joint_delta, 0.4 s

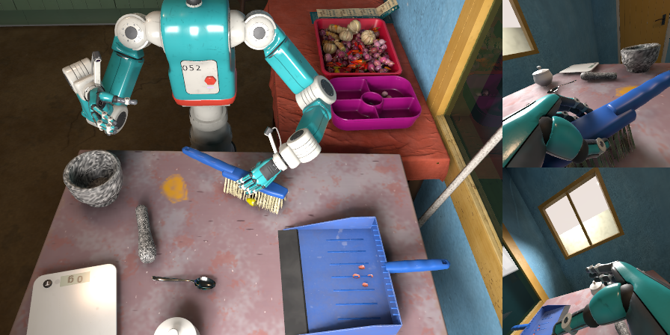R joints 36 22 13 133 59 -73 76, 374 -120 288, 33 94 -11, 94 -32 12, 63, tips 10 -8 81, 14 69 82, 3 70 83, -8 70 80, -19 69 68. L joints 30 44 -22 96 98 -64 -7, 353 109 56, -28 -63 -73, -84 53 -13, 31, tips 10 -7 82, 14 -48 83, 3 -48 83, -8 -44 80, -18 -57 72. Torso joints 274. Camera 1009 118 860, -65 1 -76, 2 100 -1

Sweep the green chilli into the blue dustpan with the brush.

R500500500501500500500500 L539438465480371603608486t502475494i500514496m500507498r501503499
